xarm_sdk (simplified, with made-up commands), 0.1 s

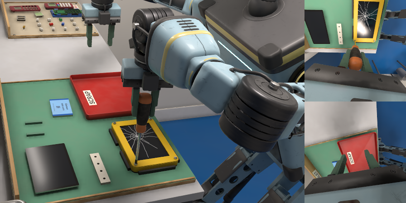R 417 -374 164, -2 -1 -100, -100 0 2, 56. L 432 74 195, -1 1 -100, -98 19 1, 29. Base. Camera 758 813 708, -36 -78 -52, -93 35 13
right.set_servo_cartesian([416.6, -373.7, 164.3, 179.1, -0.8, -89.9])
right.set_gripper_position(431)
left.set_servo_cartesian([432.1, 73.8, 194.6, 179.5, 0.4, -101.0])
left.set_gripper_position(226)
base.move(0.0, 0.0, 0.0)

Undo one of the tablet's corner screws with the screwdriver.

right.set_servo_cartesian([417.5, -373.5, 164.8, 179.2, -0.8, -89.9])
left.set_servo_cartesian([431.4, 72.8, 187.6, 179.0, 0.3, -70.5])
left.set_gripper_position(5)
base.move(-0.1, 0.1, 0.0)
